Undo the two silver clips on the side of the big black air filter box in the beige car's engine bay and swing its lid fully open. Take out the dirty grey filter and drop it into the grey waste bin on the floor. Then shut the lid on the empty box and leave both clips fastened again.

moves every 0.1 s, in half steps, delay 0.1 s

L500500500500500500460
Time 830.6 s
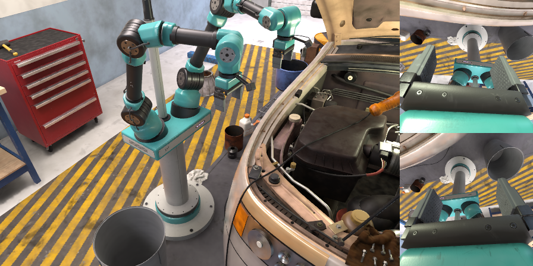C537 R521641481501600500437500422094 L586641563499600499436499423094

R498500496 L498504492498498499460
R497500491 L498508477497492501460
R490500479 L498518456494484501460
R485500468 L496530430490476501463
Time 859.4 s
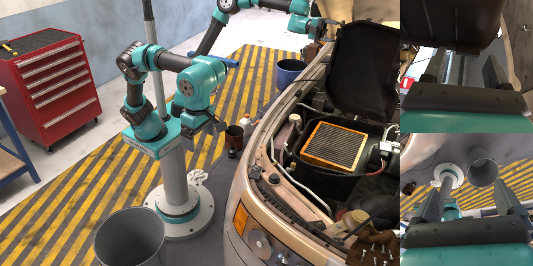C537 R495640428501600500437501423081 L645613578562496422511402514064

R538518518509508489500 L476508525501502503500
R547524527513512487500 L470520516503506507500
R557528531517514485500 L473542487506512513500
R561528531518516483500 L476558457509518518500
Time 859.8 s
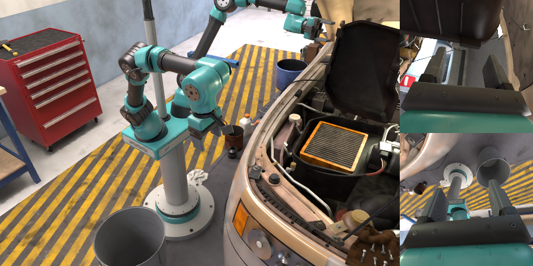C537 R504645433510599509432513428070 L640617581561500421515402512064

R561528531517516482500 L478570442512522522500
R562530529517514482500 L480576436514522526500
R564528531518514483500 L480578436516520527500
R563528532518514483500 L481576439517518526500
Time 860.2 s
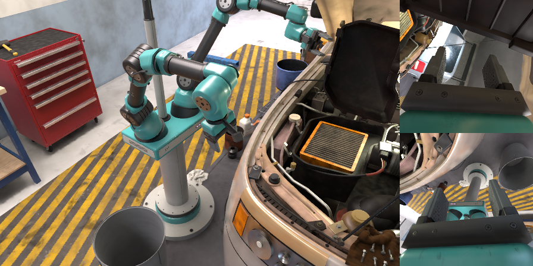C537 R518651439524595520427531439070 L635632569546517413533406499064

R561528531517516482500 L480574443519516525500
R561528531517516482500 L478574447521514526500
R561526531519514482500 L477572448522512524500
R561526531519514482500 L478572450525508524500
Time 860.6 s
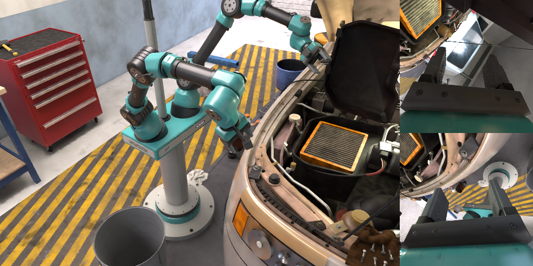C537 R532657446539588528426548453070 L630649556530538412549415481064

R562528529517514482500 L478570450528506523500
R562528529517514482500 L481566453529504522500
R560528528518516483500 L483566453531500518500
R559526530518516483500 L483562453531498516500
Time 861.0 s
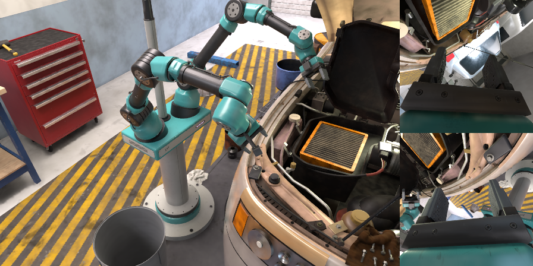C537 R545663453553577535429563468070 L626664545518560422561431461064

R562526529517514482500 L483560450532496514500
R560526528517514482500 L484556451532492509500
R560526528517514482500 L485552447534488503500
R562526529517514482500 L486546445533486501500
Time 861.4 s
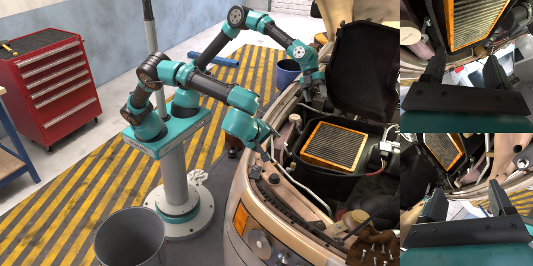C537 R559669460567564538436575486070 L622677535515578440569448449064

R560526528518516483500 L487540441531484497500
R559526527518516483500 L486532435527482489500
R559526527517514482500 L483526428524480482500
R560526528517514482500 L483524428519482482500
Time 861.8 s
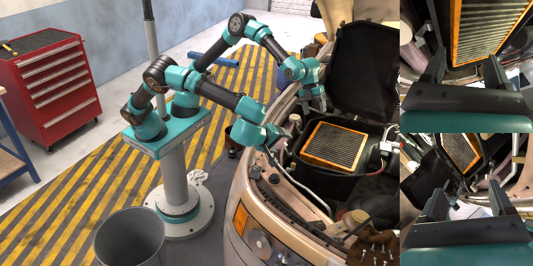C537 R573675466578550537445584503070 L619685521525589461573457447064

R560526528518514483500 L486524435514484483500
R557524526516514484500 L492530454509488487500
R549522521514514486500 L497538476504494493500
R537514517512510489500 L502534494
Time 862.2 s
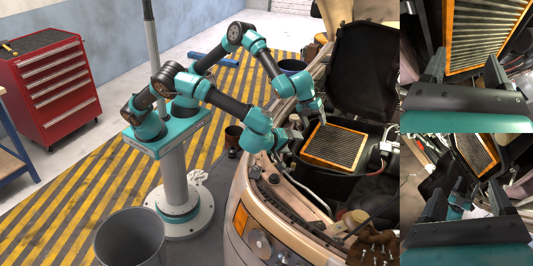C537 R586680472587535533457588519070 L616692509538589474574454450064

R524510511507506493500 L502526497
R513504506 L503514499
hold
hold
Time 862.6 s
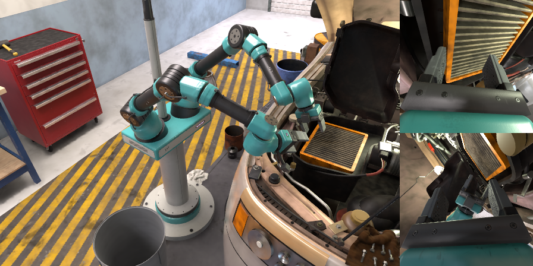C537 R590682474590530531462589525070 L616696508538589474574453451064

hold
R500500500 L500506500
L501512498
L505522496
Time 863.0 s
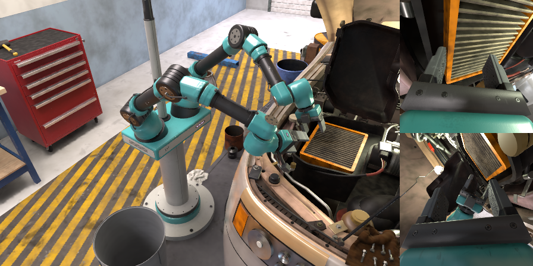C537 R590682474590530532462589525070 L616697508538589474574454451064

L509530494
L512532493
L513528492
L513526492
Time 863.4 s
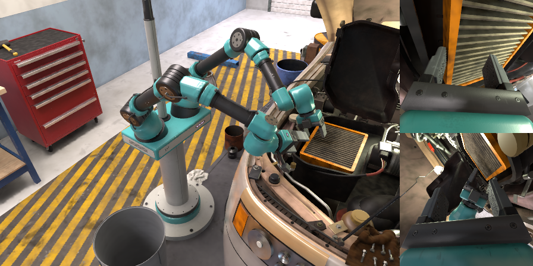C537 R590682474590530532462589525070 L619704507538589474574454451064

L513524492
L517524489499500497500
L519524489
L519516489
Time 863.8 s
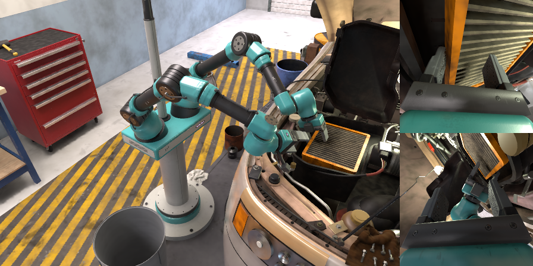C537 R590682474590530532462589525070 L621709505538589474573454450064

L516506491
L513504492
L512502493
hold
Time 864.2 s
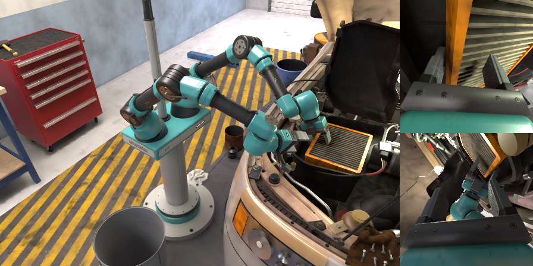C537 R590682474590530532462589525070 L623709504538589474574454450065

hold
R502500501 L509496494
R504502501 L512490493498500499500
R506502502 L513480494502500501500
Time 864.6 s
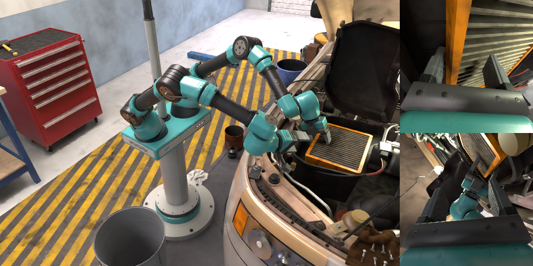C537 R591682474590530532462589525070 L623709503537590475574456450065

R509504504 L515470496503500502500
R514504504 L514466497506500506500
R516506506 L514464497508500510500
R517508507 L513462494508500510500
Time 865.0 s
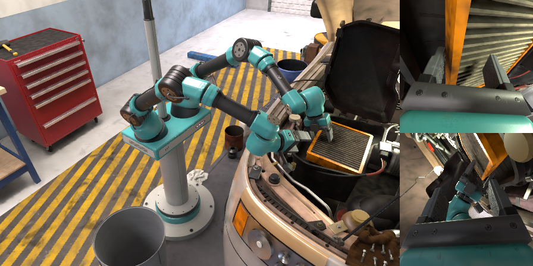C537 R593683475590530532462589525070 L624703503529594480578465448065

R522508507 L514462493508500510500
R523508506 L514464493506500509500
R522508507 L517464492504500505500
R520508506 L517466492
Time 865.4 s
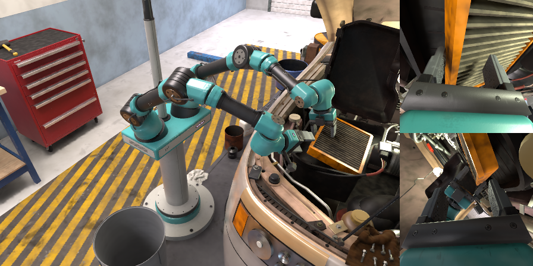C537 R598685477590530532462589525070 L624695502520597486581476446065

R518506505 L518466491499500497500
R514504504 L519466489
R509504504 L519472489
R506502502 L518480491498500496500
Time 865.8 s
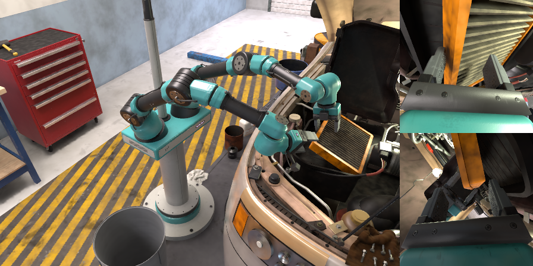C537 R601686478590530532462589525070 L626688501519597487581478446065

R504502501 L514490493
hold
hold
hold
R508504503501500498494
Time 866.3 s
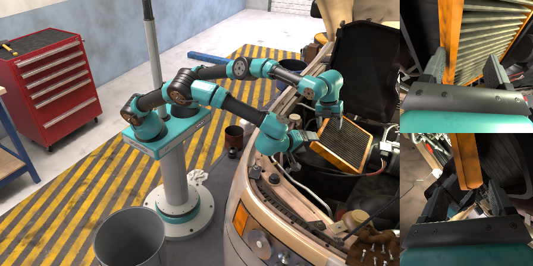C537 R602686478590530532462589525070 L627686501518598488581478446065

R516508506499500497500
R529514510
R539516514498500496500
R544522517
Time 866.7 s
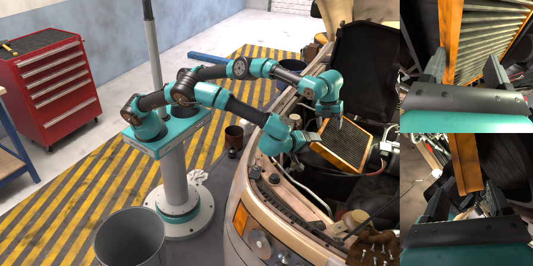C537 R607689480591528532464590524064 L627686501518597488581478446065

R542520516498500496500
R533514512
R520510506498502499500
hold
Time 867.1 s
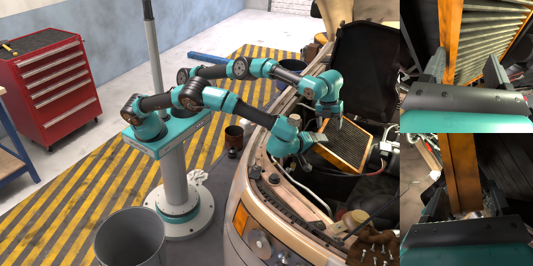C537 R614692483591527531465591523064 L627686501518597488581478446065

R502502501
hold
R500500500500500500460
R500500500500500500460
R501502498500500500460
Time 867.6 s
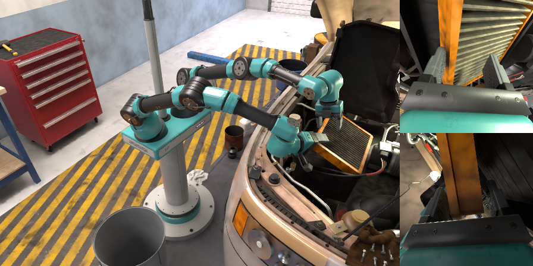C537 R615692483591527531466591523058 L627686501518597488581478446065

R501502498500500500460
R501500498500500500460
R500500500500500500490
R500500500502500501490
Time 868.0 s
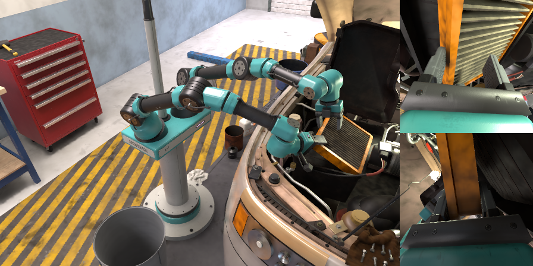C537 R615692483592526530466591523040 L627686501519597487581477446065

R500500500502500501490
hold
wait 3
L503498499
R500498500 L495490504
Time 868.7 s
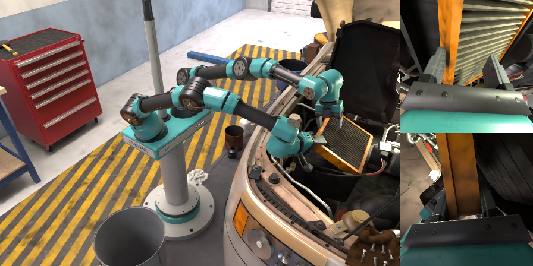C537 R615692483592526531466591523040 L627686501519597487581477446064

R496490499 L481476514
R492478502 L468458527
R483456503 L467442543
R479436506 L469434557499502502488
